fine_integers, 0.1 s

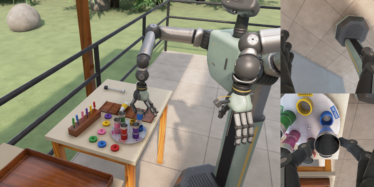R 530 -121 152, 6 10 -99, -87 48 0, 37, tips 0 -29 144, 23 97 134, 0 26 146, -23 97 134. L 336 448 437, 0 0 -100, 0 -100 0, 126, tips 0 76 145, 23 -74 147, 0 -74 147, -23 -74 147. Base. Camera 834 1042 974, -22 -84 -50, -97 24 1
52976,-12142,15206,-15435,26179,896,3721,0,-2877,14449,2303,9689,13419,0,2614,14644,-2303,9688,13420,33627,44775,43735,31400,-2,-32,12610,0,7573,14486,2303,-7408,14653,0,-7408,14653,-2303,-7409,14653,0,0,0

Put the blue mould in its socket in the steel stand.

52812,-12392,14927,-15439,26181,890,2232,0,-2699,14400,2303,9931,13204,0,2230,14560,-2303,9931,13205,33634,44834,43727,31393,2,-29,12610,0,7573,14486,2303,-7409,14653,0,-7410,14653,-2303,-7410,14652,-5,-7,5
